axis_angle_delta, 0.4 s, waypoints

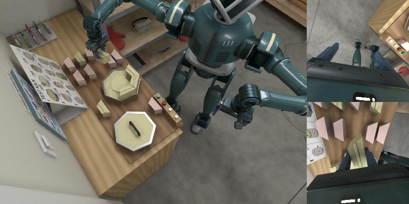R 306 -537 990, 1 -1 -100, -99 11 -1, 39. L 380 201 1075, 0 0 -100, 0 -100 0, 110. Base. Camera 831 69 1872, -41 -21 -89, -48 88 2

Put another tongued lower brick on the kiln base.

right position: -1.3 6.7 0.8; rotation: 0.01 0.01 1.00 26.1; gripper: 2.9
left position: 0.0 0.0 0.0
base: 0.0 0.0 0.0
